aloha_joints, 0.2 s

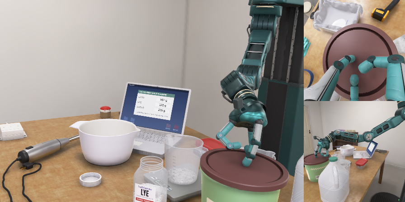R joints -34 50 50 47 -49 106, 615 455 195, 39 37 -84, -1 -91 -40, 14, tips 0 -6 156, 17 10 112, -17 10 112. Torso joints 665. Camera 1209 987 514, -49 -84 -22, -87 50 4
[-0.597, 0.873, 0.866, 0.826, -0.850, 1.849, 0.09, 0.000, -0.006, 0.156, 0.017, 0.010, 0.112, -0.017, 0.010, 0.112, 0.665]

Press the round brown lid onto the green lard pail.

[-0.580, 0.915, 0.695, 0.870, -0.797, 1.748, 0.00, 0.000, 0.002, 0.153, 0.017, 0.010, 0.112, -0.017, 0.010, 0.112, 0.664]
